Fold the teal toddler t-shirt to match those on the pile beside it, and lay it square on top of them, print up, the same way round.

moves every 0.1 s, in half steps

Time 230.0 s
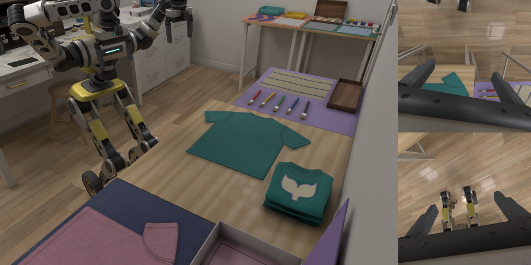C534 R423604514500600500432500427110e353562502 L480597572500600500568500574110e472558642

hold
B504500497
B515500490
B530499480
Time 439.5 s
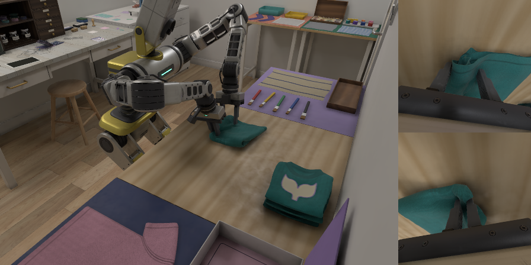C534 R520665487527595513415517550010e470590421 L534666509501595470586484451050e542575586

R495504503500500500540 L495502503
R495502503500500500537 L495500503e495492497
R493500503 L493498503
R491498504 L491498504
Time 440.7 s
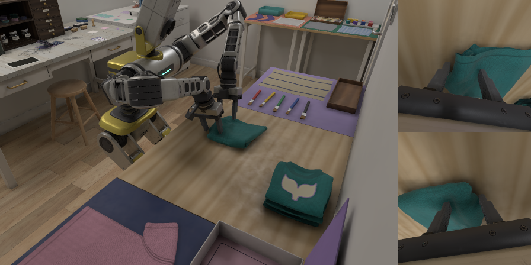C534 R518662488526596513414517547055e469588421 L532660511501596471583484447055e540572589

R498478500498480502500 L503470505503520497500
R498478500496476501500 L505468503505526495500
R500478502496474501500 L512470503505530495500
R499478504495472503500 L518472500505530495500
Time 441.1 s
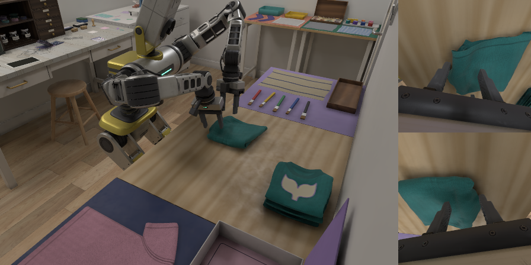C534 R517656488523596515406517530055e467587421 L534653512498597474570483431055e539573592

R498478508495472503500 L524474501505530495500
R499480514496472501500 L527476500505530495500
R501482516496474501500 L531480498505530495500
R500484518495474503500 L533482497506530493500
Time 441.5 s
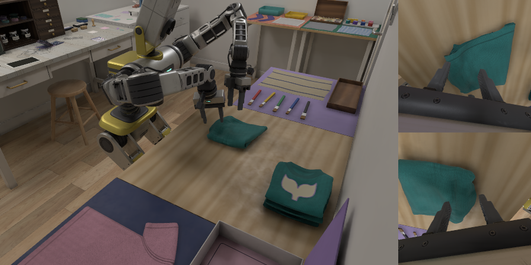C534 R517652491518597515402517509055e469586422 L540648512497598479552484416055e541575593

R500486520495472503500 L536484495506530493500
R499488522496472501500e517492518 L538486494505530495500
R501490525496472501500e518490520 L538490494505530495500
R505490526495474503500 L539490492506530493500
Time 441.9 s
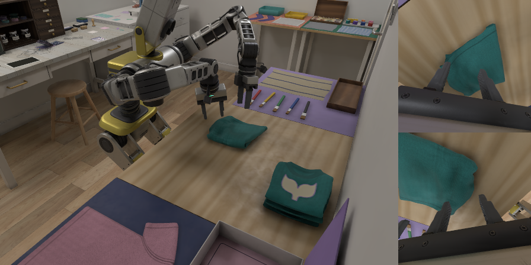C534 R517650495514598515402515489055e473584426 L547645510497598483533485407055e543577590

R505492526497474503500 L539492490506530493500
R505494526497472503500 L537496488505530495500
R507496524496472501500 L535498487505530495500
R507498524496472501500 L534498485504530493500
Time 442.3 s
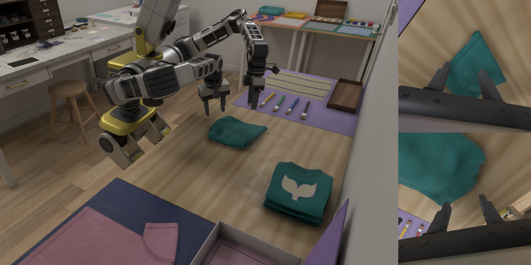C534 R519648502508599514407512466055e479585431 L557644507498599488507488401055e545579585

R509500524496474501500 L532500482504530493500
R511500525496474501500 L531502480505530495500
R511500523495472503500 L531504480505530495500
R510502521495472503500 L531506480506530493500
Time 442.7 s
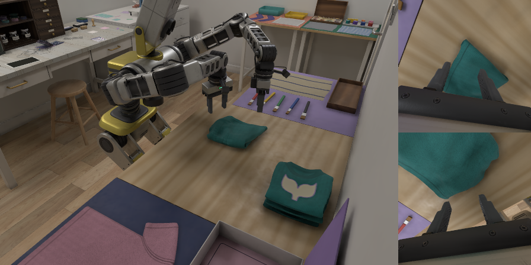C534 R521648507503599512416509447055e484586437 L564645503500600492484492402055e546582578

R512504521496474501500 L529506480506528493500
R512504519496476501500 L527506479503526495500
R513504517498476502500 L525506481503526495500
R511504517498478502500 L522506482503524495500
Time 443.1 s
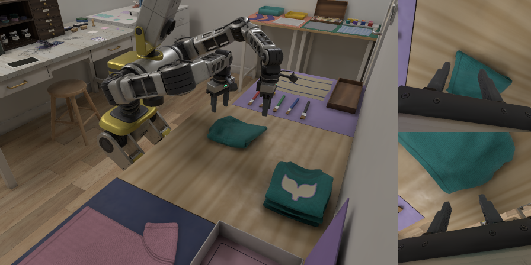C534 R524649510500600510426507433055e489588442 L569646499502600495466496406055e547585571

R507502514498482502500 L517504485503518497500
R506502511498486502500 L515504489503516497500
R506502510498490500500 L512504490503514497500
R507502508498492500500 L510504492502510498500
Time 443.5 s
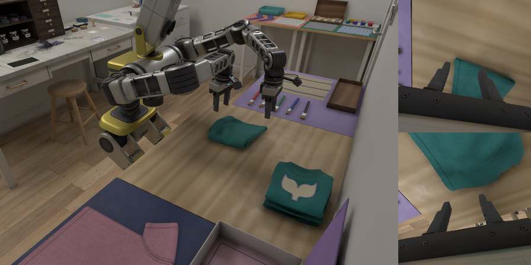C534 R525650513498600508435505424055e492589446 L573647496504600497453500412055e547586566

R503502505498494500500 L506502493
R502502502500496500500 L503500497500504500500
Re500496502 L502500498
L502500500
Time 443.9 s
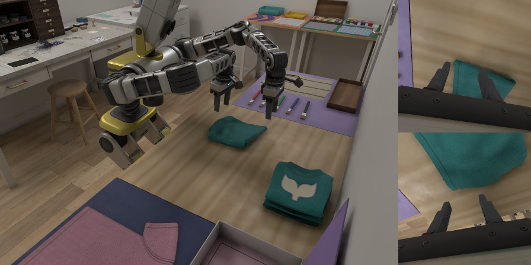C534 R526650514498600507437504423055e493589447 L573647496504600498451500413055e547587565

hold
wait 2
R502500502 L501500504500498500500 B500500499
R502500502500498500500 B500500496
R501500504 L501500504 B500500493
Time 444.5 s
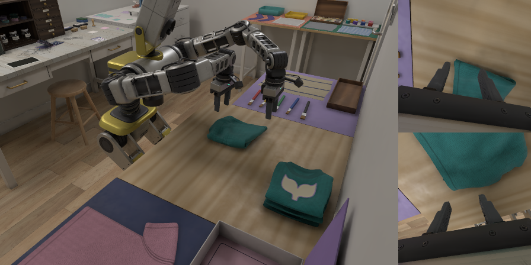C534 R526650514498600507437504423055e492588447 L573647496504600498451500413055e547587565

R501500504 L503500507500498498500 B500500490
R501500506500498500500 L503500513 B500500488
R502500511500496500500 L505500515500496500500 B500500486
R503500513500494500500 L508500520 B500500484
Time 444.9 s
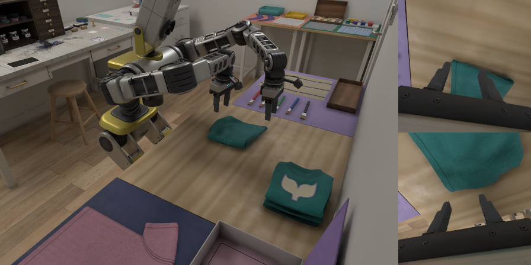C534 R525650512498600507435504424055e490589446 L573647493505600498450500414055e548587563

R505500515500494500500 L507500524500496500500 B500500482
R504500517500494500500 L508500528500494500500e501490525 B500500480
R504500519500494500500 L510500531500492500500 B500500479
R506498522500494500500 L509500533500492500500 B500500478
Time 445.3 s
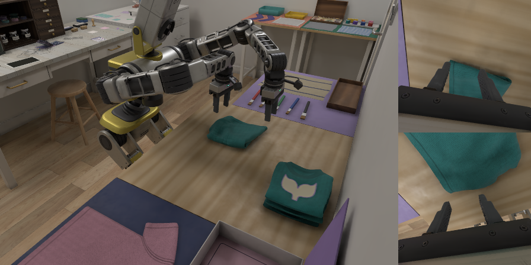C534 R525650511498600507434504425055e487589447 L572647492505600497448500415055e551585562

R507500524500492500500 L511500535500492500500 B500500478
R507500524500492500500 L512500537500492500500 B500500478
R507500524500492500500 L512500539500492500500 B500500478
R507500524500490500500 L512500539500492500500 B500500478
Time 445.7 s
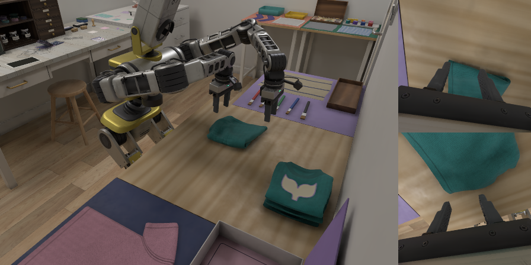C534 R525650511498600507434504425055e483590449 L572647491505600497448500415055e554585563

R505500524500490500500 L512500537500490500500 B500500478
R505500524500492500500 L512500537502490500500 B500500480
R506500522500492500500 L513500535502492500500 B500500482
R508500522500492500500 L511500535500492500500 B500500484
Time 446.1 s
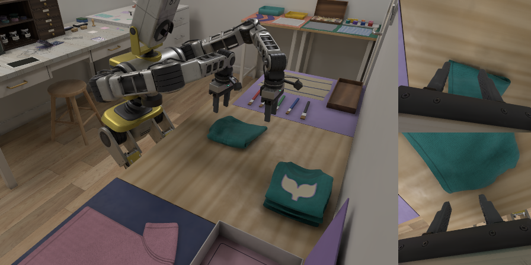C534 R525650511498600507434504425055e481590451 L572647491505600498448500415055e556585563

R506500520500494500500 L509500533500494500500 B500500485
R504500519500494500500 L510500529500494500500 B500500487
R505500515500494500500 L509500524500494500500 B500500490
R503500515500494500500 L508500522500496500500 B500500493
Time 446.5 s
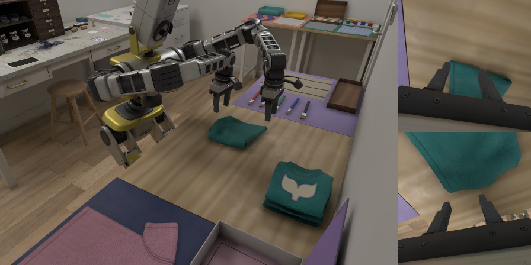C534 R525650512498600507435504424055e480591453 L572647492505600497449500414055e558585565

R503500513 L504500519500496500500 B500500496
R504500509500498500500 L503500515
R503500507500498500500 L504500511500498500500
R501500504 L503500507
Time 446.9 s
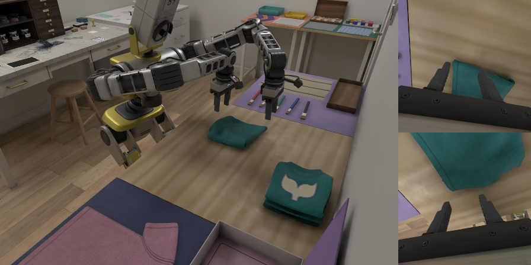C534 R526650513498600507436504423055e480591455 L573647495505600497450500413055e559585567

R500500502500498498500 L501500504
hold
R500500500500500500500
hold
hold
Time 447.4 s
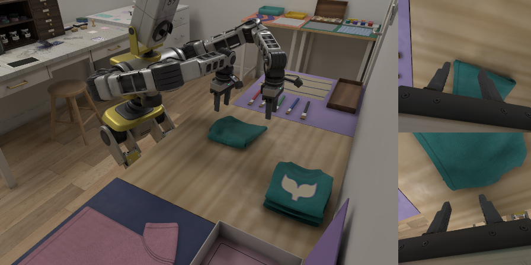C534 R526650514498600507437504423055e480591455 L573647496505600497450500413055e559585568

R500500500500502500495 L500500500500500500495
R502500500500506500500 L500502502
R505500503500510500500 L498506502500500500495
R507502504498514500495 L498508502500498500500
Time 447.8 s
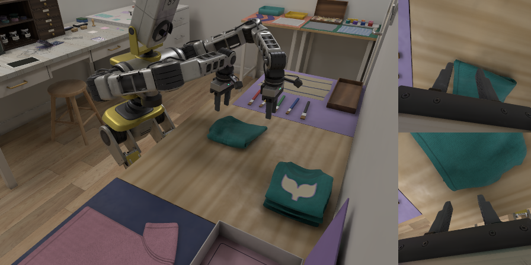C534 R526650514498600507434504425050e480591456 L573648496505600497450500413045e559586568

R507502504498520498500 L497508503500498500495
R509502504500524498500 L495510505500498500500
R511502506498530498500 L495512505500498500495
R513504507498534500500 L495514505500498502500
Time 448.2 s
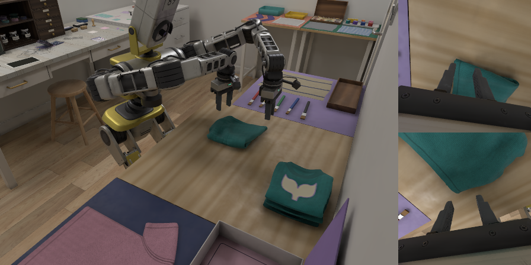C534 R528650515501600506421504439045e481590457 L572650497505600497452500412035e559586569

R513504507498534500500 L495516505500496502500
R513504505498536498500 L495518505
R511506504498536498500 L495516505500498500500
R509510504498536498500 L495516505500498500500
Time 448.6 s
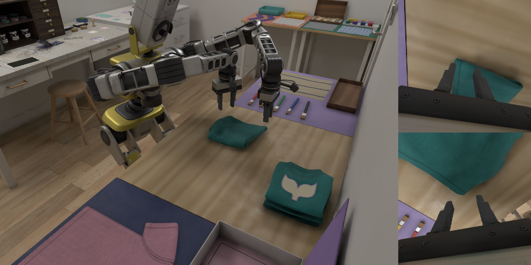C534 R531651516503600504407505463045e482589460 L571653498504600497454500411035e560588570

R507510504498536498500 L495516505502496500500
R505510503498536498500 L495516505
R503512503498536498500 L495516503500498500500
R504514501498536498500 L497518503500498502500
